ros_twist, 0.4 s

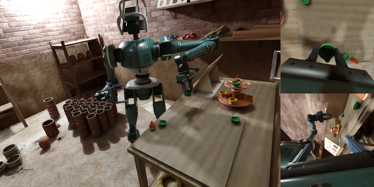R 235 -128 184, 19 98 11, 35 4 -93, 110. L 399 296 215, 25 15 -96, 58 -82 2, 47. Base. Camera 1267 54 655, -90 -6 -43, 0 99 -13

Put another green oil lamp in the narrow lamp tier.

right_twist: {linear: {x: 0.000, y: 0.000, z: 0.000}, angular: {x: 0.00, y: 0.00, z: 0.00}}
right_gripper: {position: 0.110}
left_twist: {linear: {x: -0.131, y: 0.242, z: 0.027}, angular: {x: 0.01, y: 0.01, z: 0.02}}
left_gripper: {position: 0.041}
cmd_vel: {linear: {x: 0.000, y: 0.000}, angular: {z: 0.000}}
